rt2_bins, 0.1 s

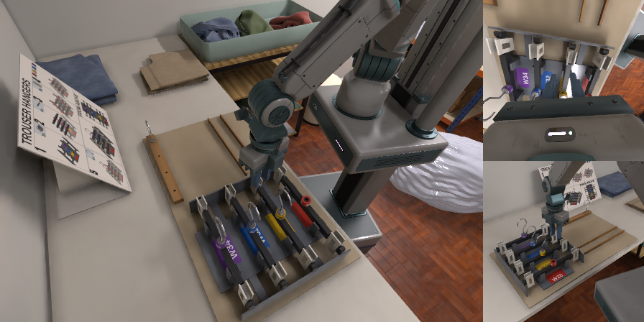R 460 255 137, -1 1 -100, -86 -51 0, 26. Base. Camera 602 630 647, -16 -64 -75, -98 20 4

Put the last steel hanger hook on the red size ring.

0 143 112 128 128 128 165 195 128 128 128
